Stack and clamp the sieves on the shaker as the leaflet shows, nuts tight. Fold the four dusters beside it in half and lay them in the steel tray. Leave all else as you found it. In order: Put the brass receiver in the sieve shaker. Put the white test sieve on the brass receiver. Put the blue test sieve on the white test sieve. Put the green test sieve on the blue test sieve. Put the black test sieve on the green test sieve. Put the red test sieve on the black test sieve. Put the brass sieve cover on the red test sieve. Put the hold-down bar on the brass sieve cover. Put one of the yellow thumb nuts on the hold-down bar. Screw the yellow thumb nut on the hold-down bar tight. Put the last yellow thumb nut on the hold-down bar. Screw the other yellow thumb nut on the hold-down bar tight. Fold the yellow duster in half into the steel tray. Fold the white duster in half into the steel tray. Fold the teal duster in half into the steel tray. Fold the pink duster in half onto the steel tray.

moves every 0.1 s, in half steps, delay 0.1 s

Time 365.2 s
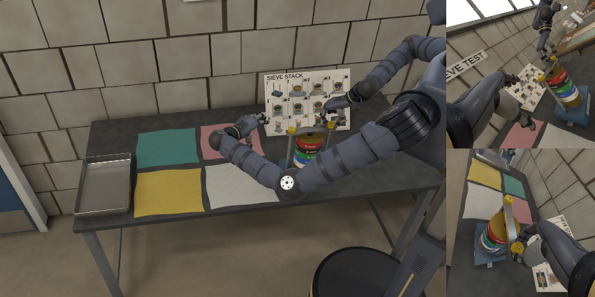C544 R598758554499600499414500551021t515526624i524562626m507561625r489543556l478542551e677702599 L524748529538582543446557439096t515512623i521394624m504394625r487393622l472396602e543718439

R500500494501520499500
hold
hold
Rt504517496i498490497m499492497
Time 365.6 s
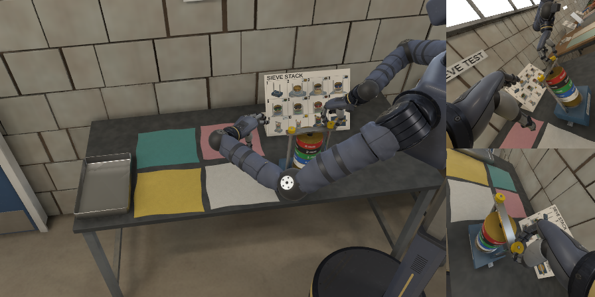C544 R599758554499600500421499561021t515526624i524562626m507561625r489543556l478542551e675704598 L524748529538582543446557439096t515512623i521394624m504394625r487393622l472396602e543718439

Rt501506499i499496499m500497499
Rt500499500i500501500m500501500
Rt500498500i500502500m501502500
Rt501497500i500503500m500503500
Rt501496500i500504500m500504500
